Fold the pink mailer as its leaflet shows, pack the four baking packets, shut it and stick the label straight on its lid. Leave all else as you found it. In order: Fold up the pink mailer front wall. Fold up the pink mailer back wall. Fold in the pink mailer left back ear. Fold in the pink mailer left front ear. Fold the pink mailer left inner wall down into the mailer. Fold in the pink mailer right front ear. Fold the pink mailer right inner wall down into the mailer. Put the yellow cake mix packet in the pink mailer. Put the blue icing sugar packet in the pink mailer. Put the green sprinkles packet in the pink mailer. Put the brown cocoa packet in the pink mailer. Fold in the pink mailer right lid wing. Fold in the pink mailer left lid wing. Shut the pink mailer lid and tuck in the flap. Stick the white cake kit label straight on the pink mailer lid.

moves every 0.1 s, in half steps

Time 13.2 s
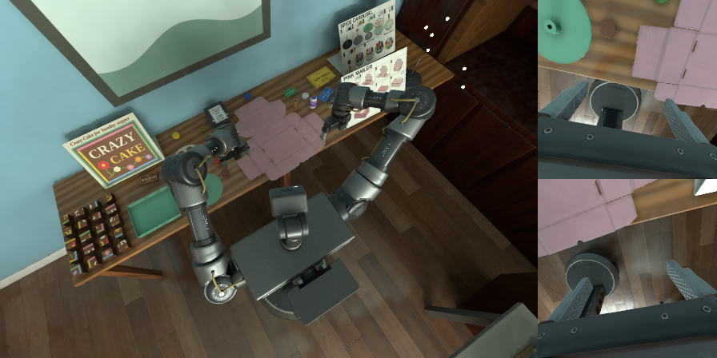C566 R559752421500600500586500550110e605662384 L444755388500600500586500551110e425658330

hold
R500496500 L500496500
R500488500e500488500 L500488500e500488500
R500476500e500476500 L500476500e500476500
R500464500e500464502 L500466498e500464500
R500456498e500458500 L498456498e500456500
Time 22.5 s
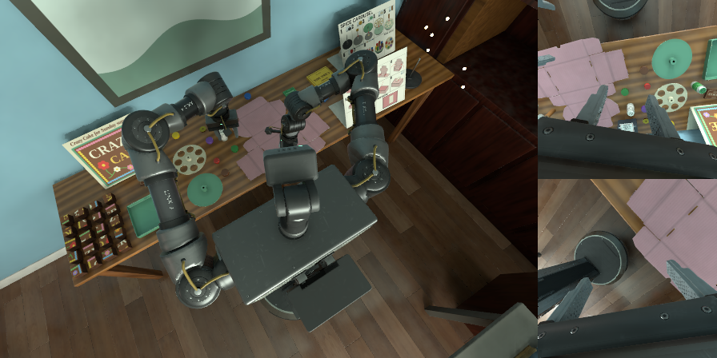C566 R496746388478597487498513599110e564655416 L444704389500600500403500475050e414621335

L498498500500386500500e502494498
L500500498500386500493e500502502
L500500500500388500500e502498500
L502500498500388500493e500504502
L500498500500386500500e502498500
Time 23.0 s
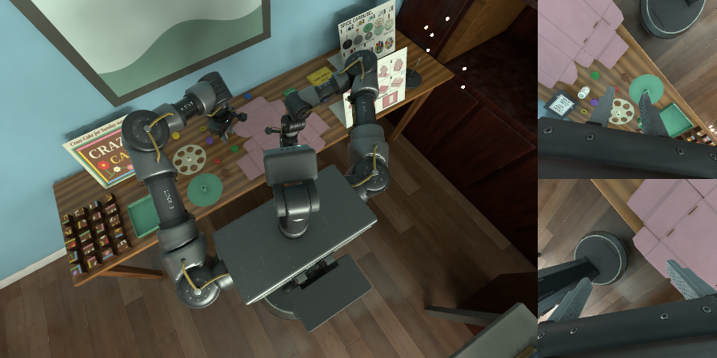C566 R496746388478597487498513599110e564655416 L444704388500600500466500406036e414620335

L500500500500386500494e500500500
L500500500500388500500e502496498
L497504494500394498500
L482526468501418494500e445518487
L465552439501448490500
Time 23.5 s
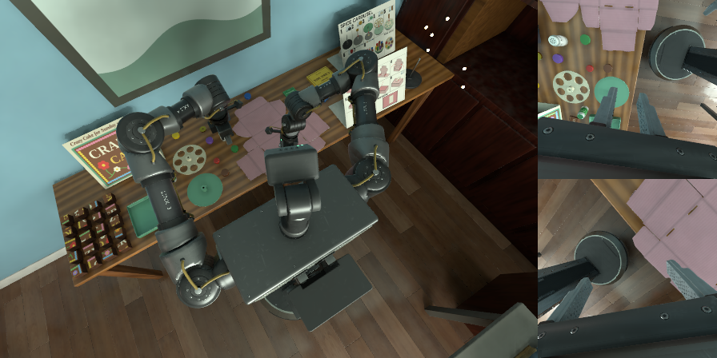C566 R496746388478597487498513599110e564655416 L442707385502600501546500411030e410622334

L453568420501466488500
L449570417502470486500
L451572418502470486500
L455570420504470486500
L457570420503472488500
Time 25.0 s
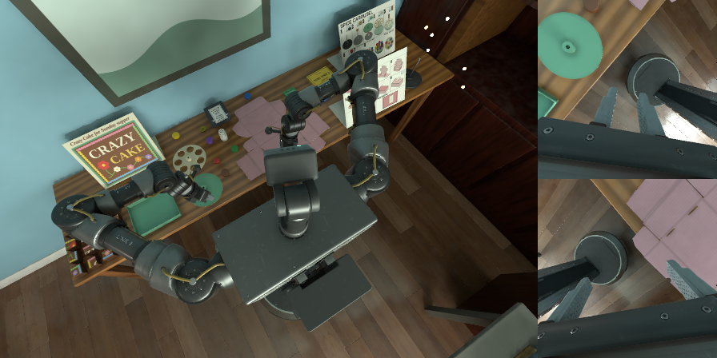C566 R496746388478597487498513599110e564655416 L417746341522597514585487450030e357658295

hold
hold
L498500498
hold
hold
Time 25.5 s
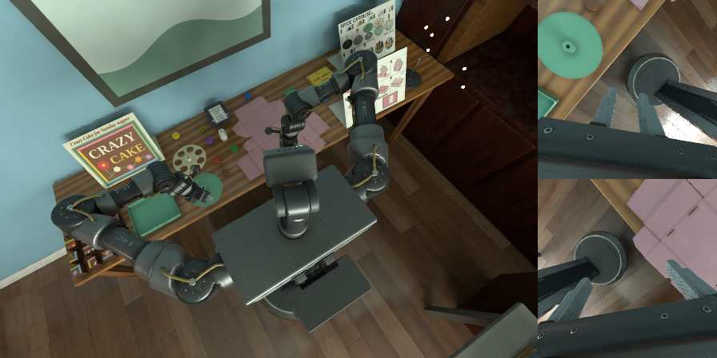C566 R496746388478597487498513599110e564655416 L417746341522597514585487449030e357658295

hold
hold
hold
B499500498
L500498500 B496500491
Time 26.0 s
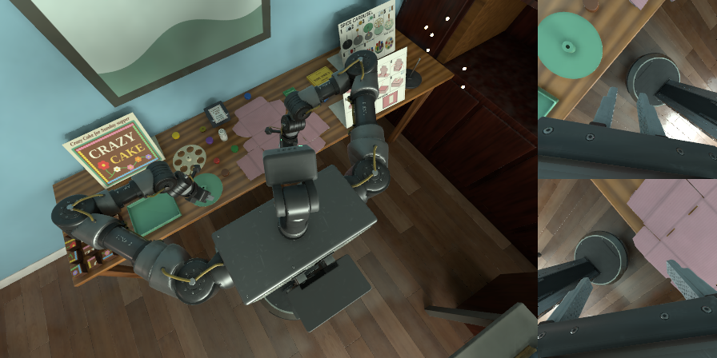C566 R496746387478597487498513599110e564655416 L417746341522597513585487449030e357658295

B491500481
B486500469
R506498499 L504498498 B481501459
L506498498 B477501450
B473501443
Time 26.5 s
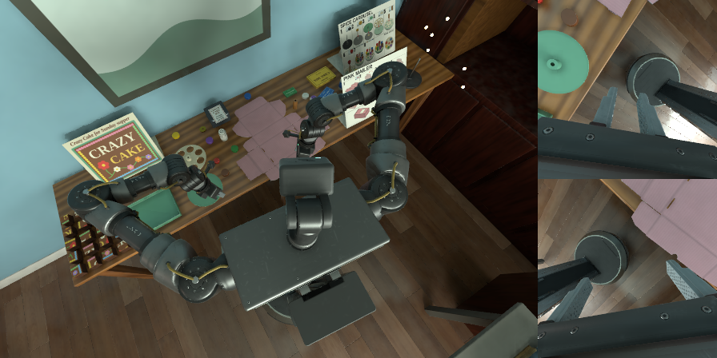C566 R516746380476597490511513598110e584655401 L431746345524597510578487438030e364658306

R502500498 B469502435
B467502427
R504498496 L502498498 B465503423
B462503420
B460503417
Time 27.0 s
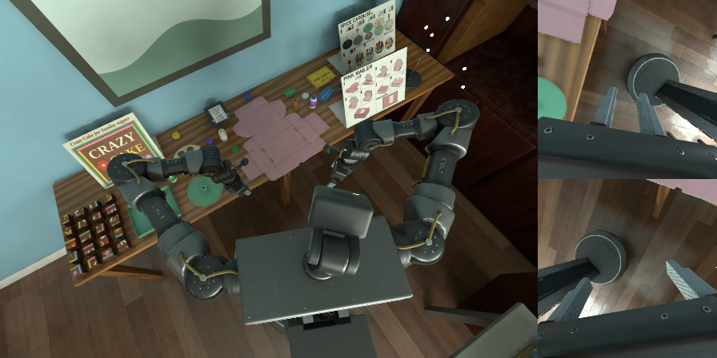C566 R552746358474597496537513592110e622655361 L461746347526597503558487420030e385658326

B460503418
L497500499 B460503415
B461503417
B463503421
B465503425
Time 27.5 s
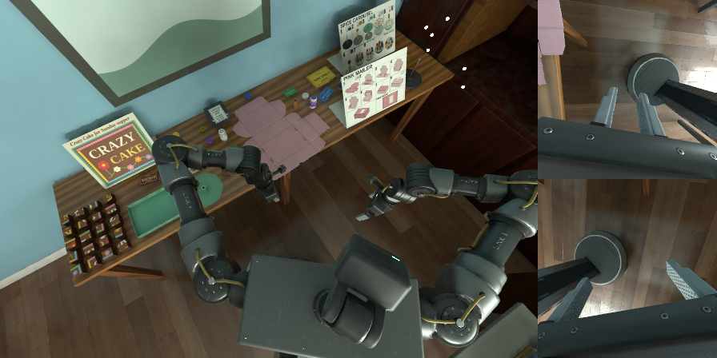C566 R582746322474597504563513577110e650655305 L492746339526597496532487406030e413658341

B467503429
B470502437
B473502445
R497500503 L496500501 B477501453
B481501461
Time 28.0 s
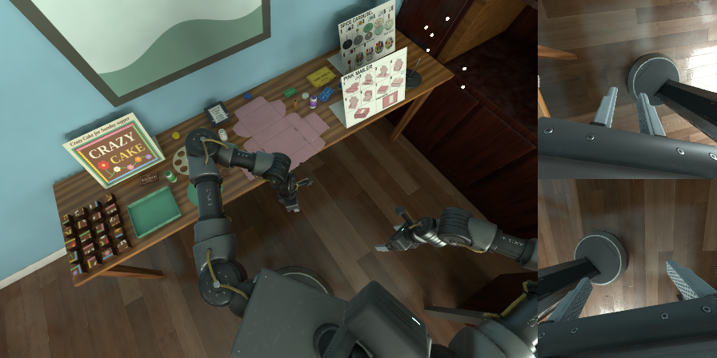C566 R596746293476597510577513562110e660655259 L511746328524597491512487402030e437658347

B486501470
R499500504 B491501480
B497501491
L497502503 B503501498
R497500503 B511501499
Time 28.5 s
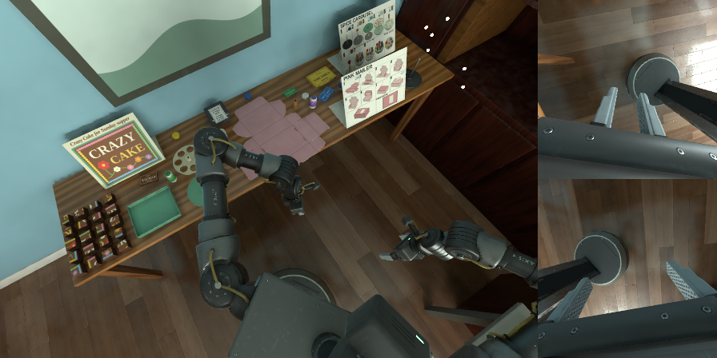C566 R598746288476597511580513559110e660655247 L515746325524597490508488401030e443657348

R499502504 B519501498
B528500497
B537500496
B544500497
B551500499
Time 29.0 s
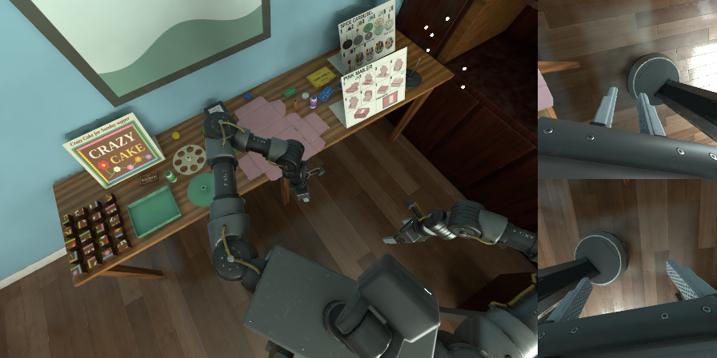C566 R605746304476597511580513559110e667655262 L522746342524597490508487401030e449658362

B557500499
B563500499
B567500499
B570500499
B572500500
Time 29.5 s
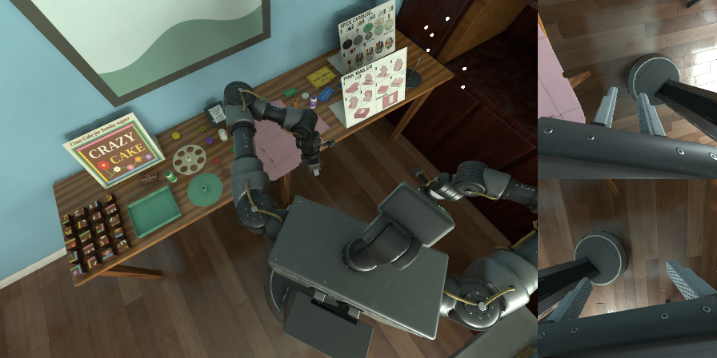C566 R619746335476597510580513559110e680655292 L535746373524597490508487401030e462658391

B574500500
B576500500
B574500500
B572500500
B570500500
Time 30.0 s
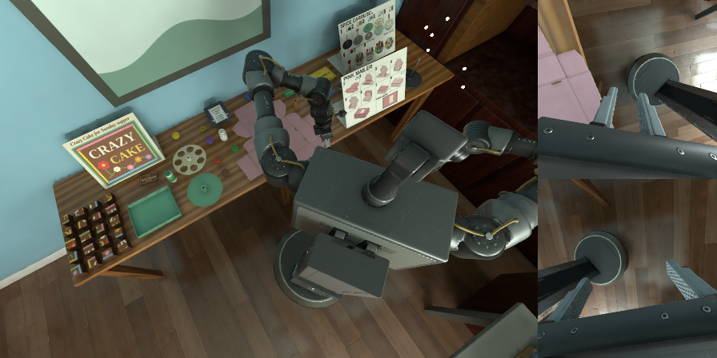C566 R634746370476597510579513559110e695655327 L550746408524597490508487401030e477658426

B566500500
B561500501
B555500501
B548500500
B543500500
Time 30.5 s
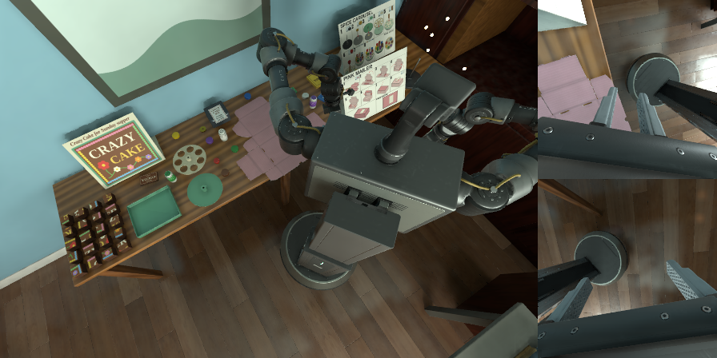C566 R646746397476597510579513560110e707655355 L562746434524597489509487401030e489658453

B535500500
B526500501
B517500500
B509500501
B502500504
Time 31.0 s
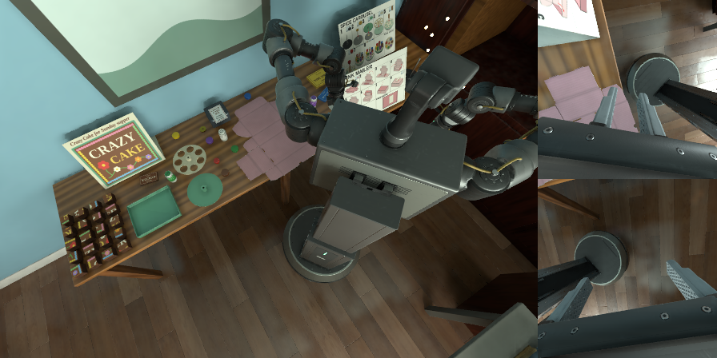C566 R650746406476597510579513559110e713655366 L566746444524597489508487401030e494658465

B499500512
B499500522
B500500532
R496500504 B500500539
L497500503 B500500547
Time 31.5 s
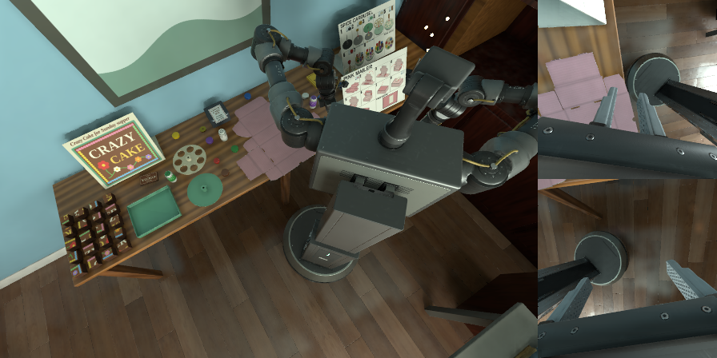C566 R642746414475597508573513567110e709655378 L555746443525597492518487402030e483658458

B500500555
R499498498 L497498497500498500500 B500500562
B500500569
L497500500 B500500575
B500500579
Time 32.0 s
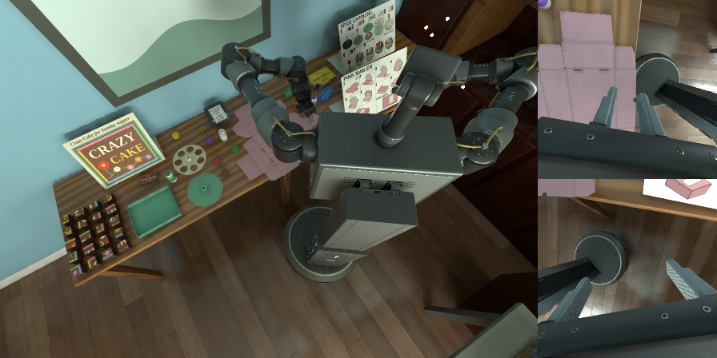C566 R620746430474597502555513582110e694655410 L528746437526597498542487410030e456658437

R498500501 B499500582
L499500498 B499500584
B500500587
B500500586
B500500586
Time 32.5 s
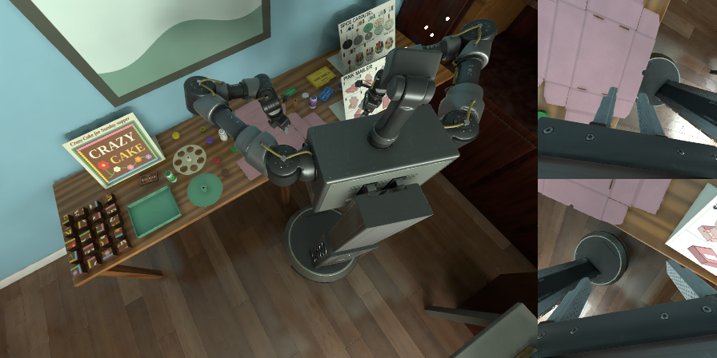C566 R586746442475597494528513595110e664655445 L497746421525597506567487427030e429658399

B500500584
B500500582
B499500577
B499500572
B500500566
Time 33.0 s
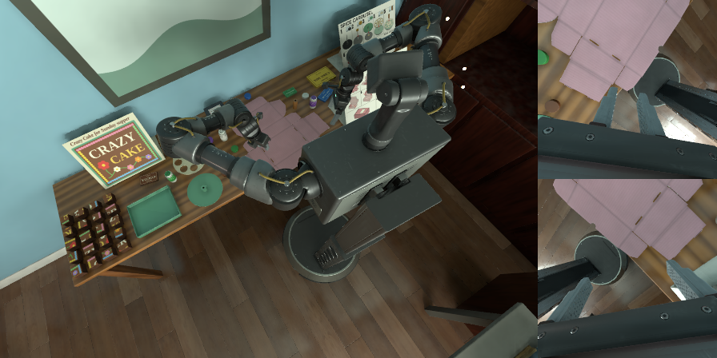C566 R554746443478597487501513599110e627655468 L474746399523597513584487448030e414658358

B500500560
B500500552
R502500500 L502500502 B500500543
B500500534
B500500526
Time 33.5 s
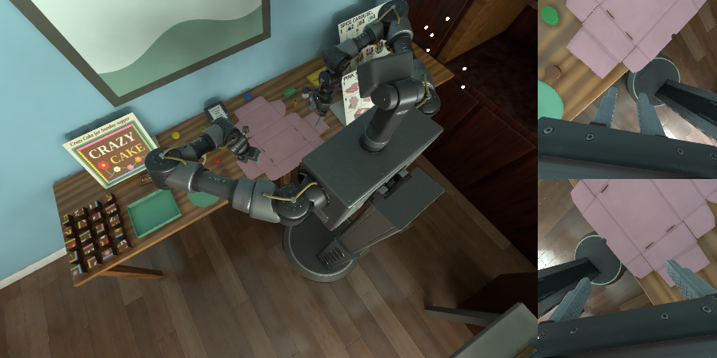C566 R536746440480597484484513598110e602655477 L464746384520597516592487462030e412658331

B500500517
R504500501 L501500502500502500500
L501500502
hold
hold
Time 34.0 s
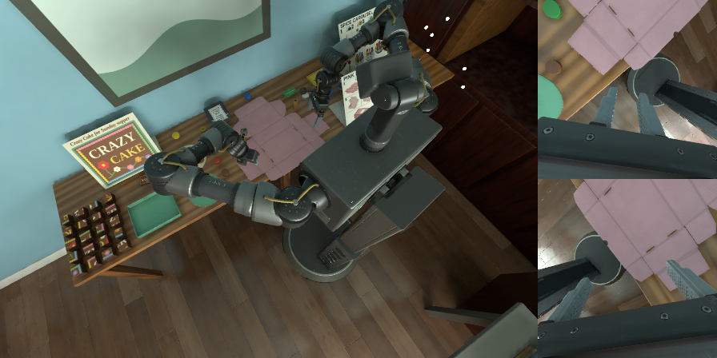C566 R534746440480597483482513598110e597655478 L463746382520597517592487463030e412658327

hold
hold
B499500499
B491500491
B480500478
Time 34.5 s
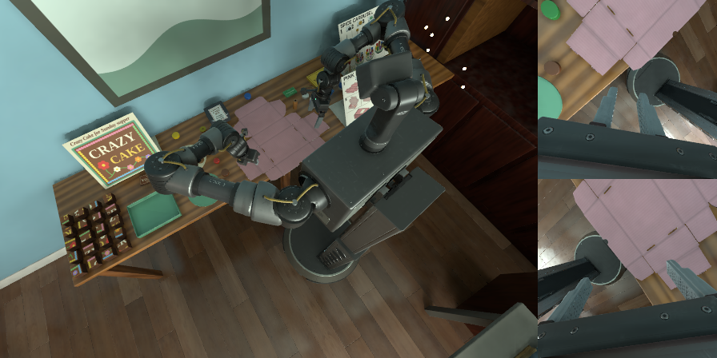C566 R536746439480597484484513598110e599655477 L465746382521596516591487462030e412658327

B474501471
L510494494 B479500476
hold
hold
hold
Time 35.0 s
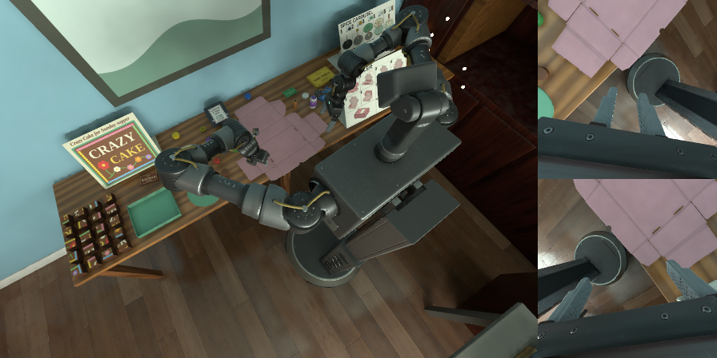C566 R548746434479597485489513599110e613655468 L473745381521597515589488457030e418658331

hold
hold
hold
hold
hold
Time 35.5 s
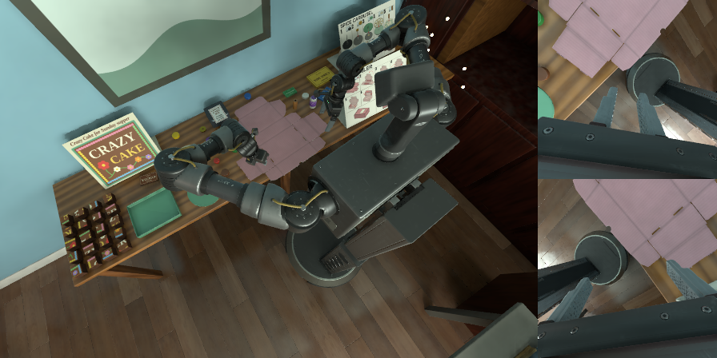C566 R548746434479597485489513599110e613655469 L474745381521597515589488457030e417658330

hold
hold
hold
E507502
E528507
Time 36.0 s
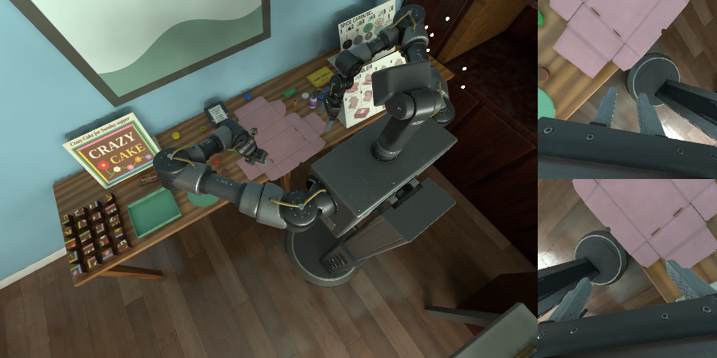C566 R548746435479597485489513599110e613655469 L473746382521597515589487457030e417658331

E557514
E579520
E581521
E560515
hold
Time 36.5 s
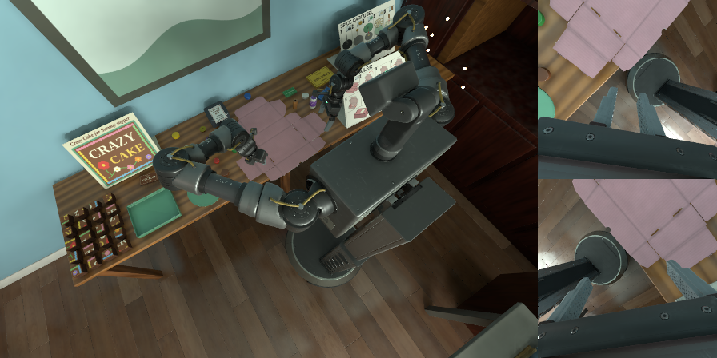C566 R547746435479597485489513599110e613655469 L473746382521597515589487457030e417658331

hold
hold
hold
hold
hold
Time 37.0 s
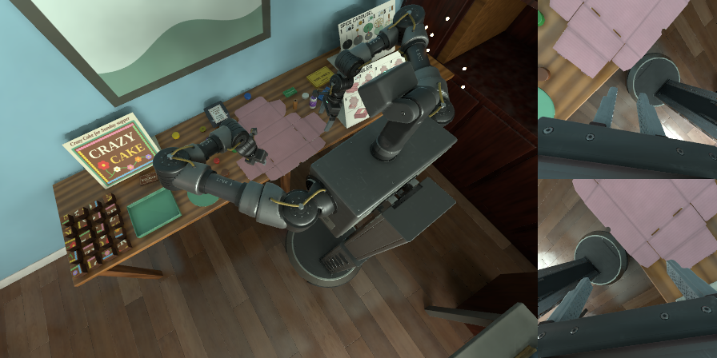C566 R547746435479597485489513599110e613655469 L473746382521597515589487457030e417658331

R472524510499496504482 L531530511499510504495
R441550523500490507463 L564560523496518509490
R421568532499486509500 L582582533494524513500
R421570536499486509460 L581582537494526513495
R421568531501488510468 L580580535497526512500
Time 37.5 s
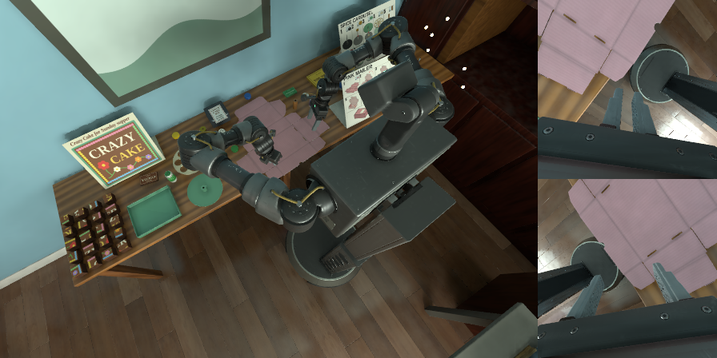C566 R532759441475595482480513597066e604664469 L488762388515598508582492443015e427667351

R422564527501488510464e441546492 L581576530497524512495e588550602
R420564526501486510500e434546487 L583576527497524512500
R421566529501486510474e439548483 L581576530497524512497
R421568532501488510500e437552479 L580578532497526512500
R421568531501488510477e433552474 L579580533497526512495
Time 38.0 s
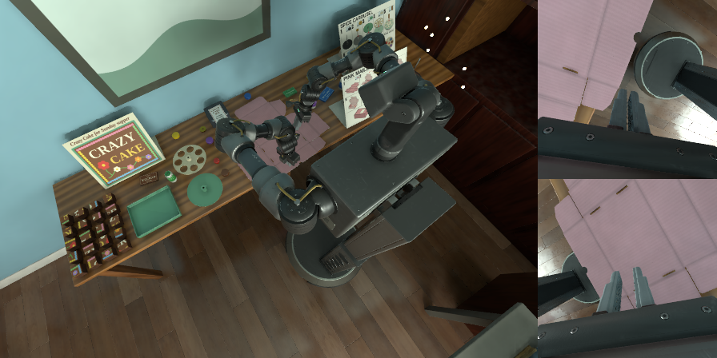C566 R513775447471593478468512594011e588676465 L508781396506600502568497427000e451680374

R420566530501488510500e430552468 L581580533497526512500
R426562528501488510500e431550463 L575572528497522512500
R450540517502492508500 L551546517499514509500
R478516507 L522518507501506503500
hold
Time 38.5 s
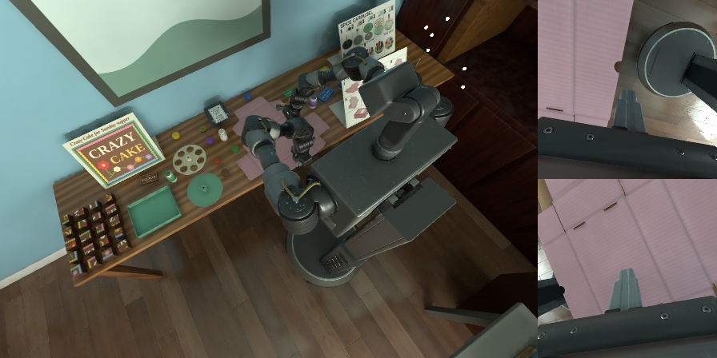C566 R501785452467591476461510592000e575686459 L520793401500600500558500419000e473690383

hold
hold
R500532500 L497522501
R500566500 L497544501
R499588497 L496558499
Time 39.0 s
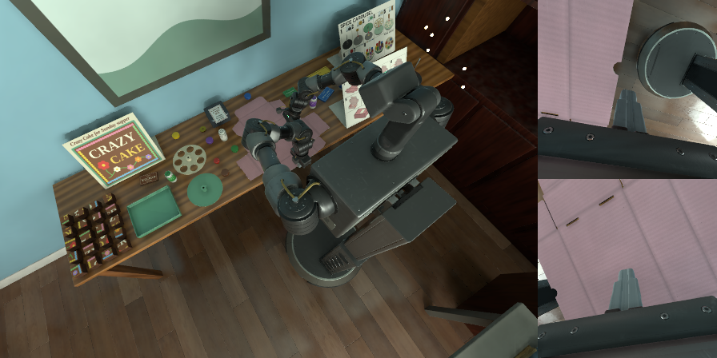C566 R501793452467591476461510592000e574690457 L520798401500600500558500419000e473693382

R496582499 L494554501500502500500
R498564499 L496536499e503532488
R501542498
R501518498
hold
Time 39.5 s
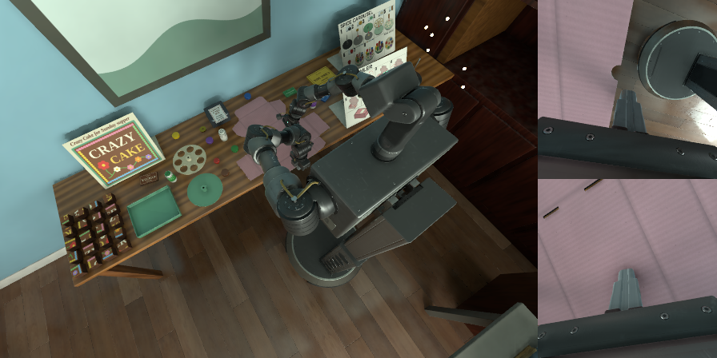C566 R501804452466591477461509592000e570700451 L519804401500600500558500418000e474699380

hold
hold
hold
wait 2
L501500503
hold
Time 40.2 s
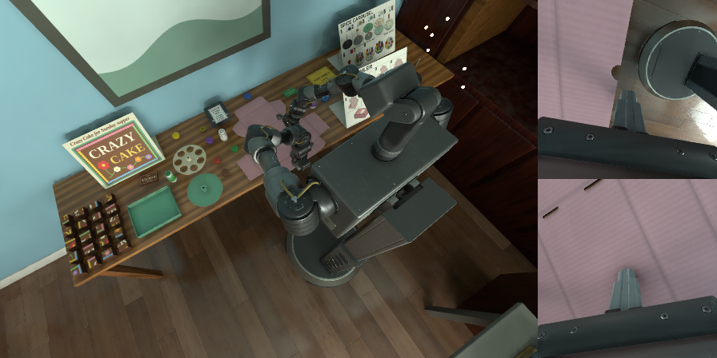C566 R501804452466591477461509592000e570700451 L519804401500600500558500418000e474699380

hold
hold
R501514498 L498506503
R501518498 L496510507
L496508507
R501520498 L496504507
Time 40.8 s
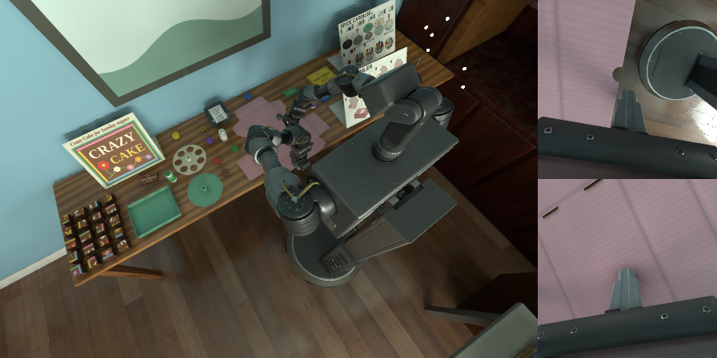C566 R501804452466591477461509592000e570700451 L519805402500600500558500418000e474700380

L496502507
R501520498499502497500 L494502508
hold
L494500508
hold
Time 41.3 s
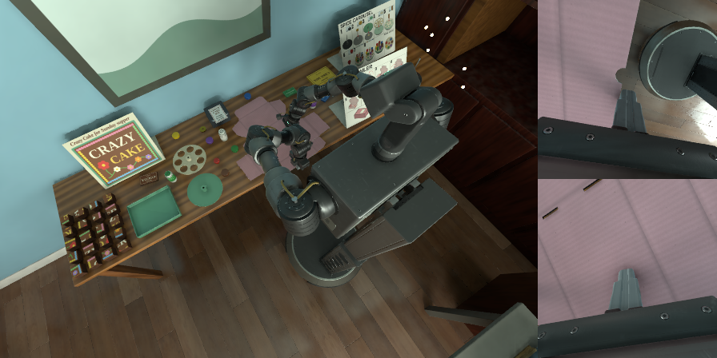C566 R501804452466591477462509592000e570700451 L519805403500600500558500418000e474700380

L494502508
hold
hold
L494500508
L493498510502500501500
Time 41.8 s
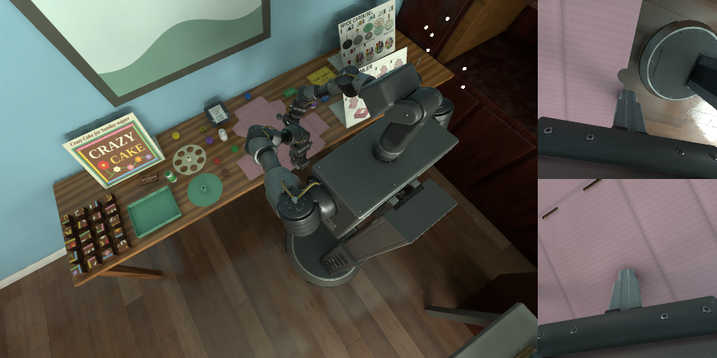C566 R501804452466591477462509592000e570700451 L518805403500600500557499418000e474700380

L493492510503500502500
L492484512508500503500
L491476513517500507500
L489472517528500509500
L488470518535500509500
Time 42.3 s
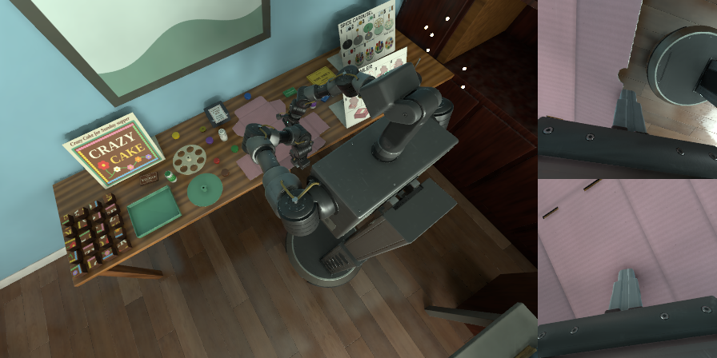C566 R501804452466591477462509592000e570700451 L517800404496599512557512419000e472697380

L486468522539502509500
L481464528539504509500
L477464535537504506500e479478498
L470468545527504496500
L463474555514506486500
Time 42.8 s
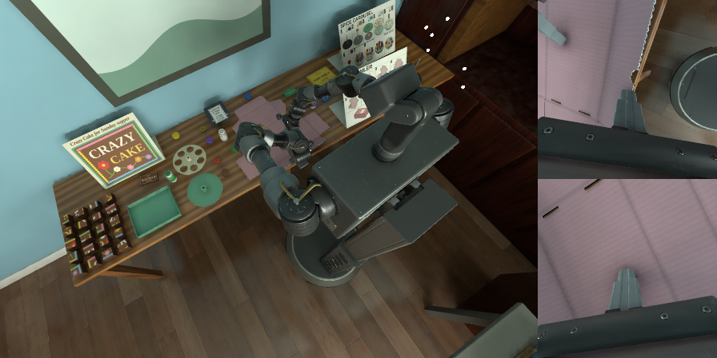C566 R501804452466591478462508592000e570700451 L513792410494592538554535424000e466693379

R503520495 L457484560497502479500
L464490550485498473500
L471492540480490472500
L476492537481480475500e478486490
L476498537483474479500
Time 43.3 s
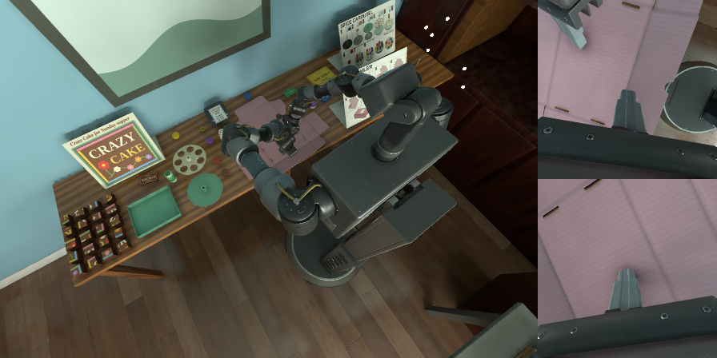C566 R501804452466591477462509592000e570700451 L506789421512595528566513426000e454688374

L473506540483470482500
L472518539487466484500
L473526540489466488500
L475536534492472490500
L480542530494480494500
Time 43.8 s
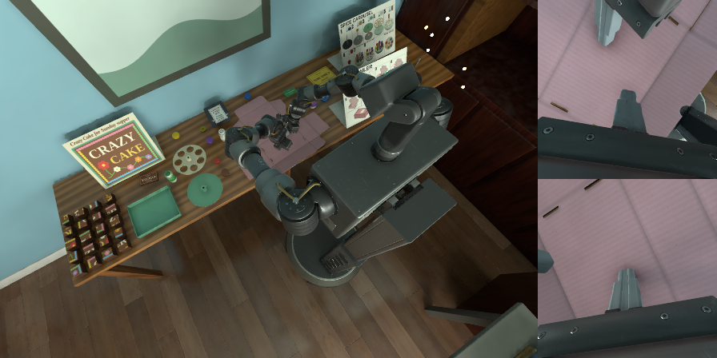C566 R501804452466591477462509592000e570700451 L499795429516596522583498445000e456693374

L484542520498488496500
L493534514
L497522505
hold
hold
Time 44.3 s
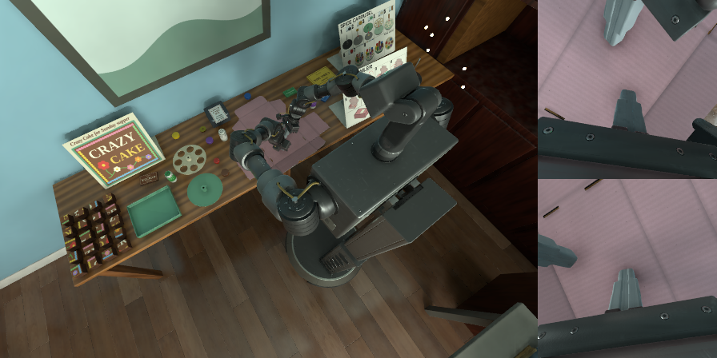C566 R501804452466591477462509592000e570700451 L498800431517596522585497447000e459698373

L497498501
L503478495e487478501
L511456483e477464502
L521444468
L528446458
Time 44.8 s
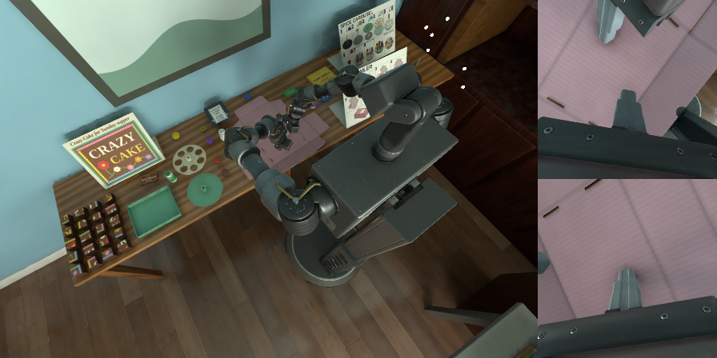C566 R501804452466591477462509592000e570700451 L501792427516596522585498448000e455692373

L527444460501502498500
L518446476503504495500
L488460518506506487500
L461480563510508478500
L442508591511508476500e489512488
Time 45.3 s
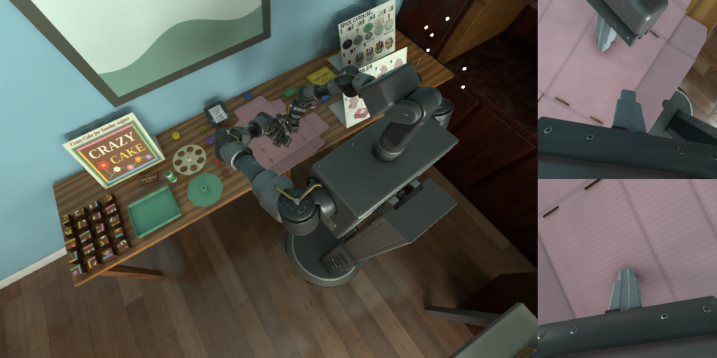C566 R501804452466591477462509592000e570700451 L500782429527593527582493444000e448687369

L443528592510508478500e512524501
L463526562507506486500
hold
L498504506501502498500
L499502502
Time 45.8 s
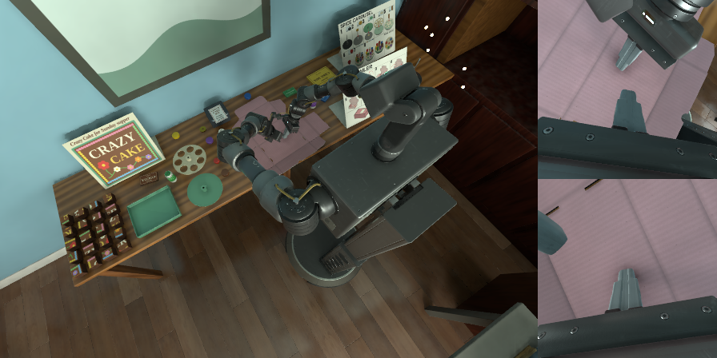C566 R501804452466591477462509592000e570700451 L494786439535589529579488440000e450691369

hold
hold
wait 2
L499506504
hold
hold
